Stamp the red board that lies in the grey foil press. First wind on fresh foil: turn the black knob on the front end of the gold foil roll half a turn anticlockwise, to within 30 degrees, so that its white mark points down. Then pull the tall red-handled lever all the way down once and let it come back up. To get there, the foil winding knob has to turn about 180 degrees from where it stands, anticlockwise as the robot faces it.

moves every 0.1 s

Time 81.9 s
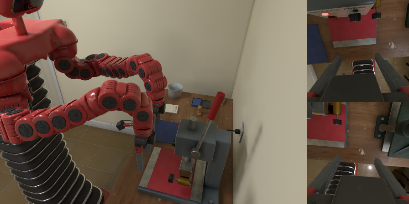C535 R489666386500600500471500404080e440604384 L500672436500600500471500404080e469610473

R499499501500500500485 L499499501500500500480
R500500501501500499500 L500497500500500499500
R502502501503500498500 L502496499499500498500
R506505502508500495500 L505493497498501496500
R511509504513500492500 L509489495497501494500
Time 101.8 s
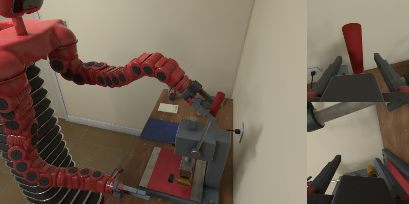C535 R492716379595498468514593535080e377714405 L556625403575554461455497411080e471611459

L470484516
L461479521
L457476524
L460479523
L468483517
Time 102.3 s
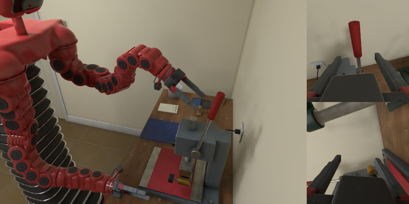C535 R492715379595497468514593535080e377714405 L540616411575553460454497411080e464617459

L479491511
L490495506
hold
hold
L498498501
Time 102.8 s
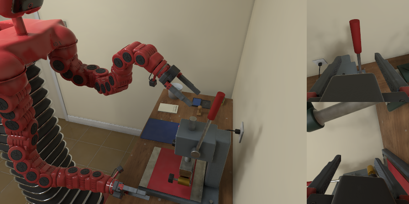C535 R492716379595497468514593535080e377714405 L537615413574554461455498411080e461616458

hold
hold
hold
hold
hold
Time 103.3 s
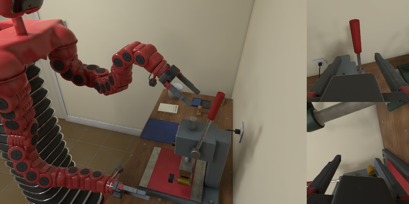C535 R492716379595497468514593535080e377714405 L537615413574554461455498411080e461616458

hold
hold
hold
hold
hold
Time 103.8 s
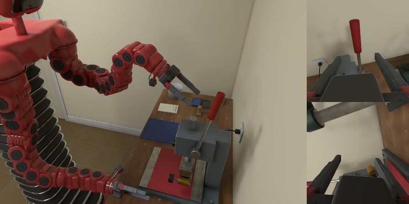C535 R492716379595497468514593535080e377714405 L537615413574554461455498411080e461616458

done
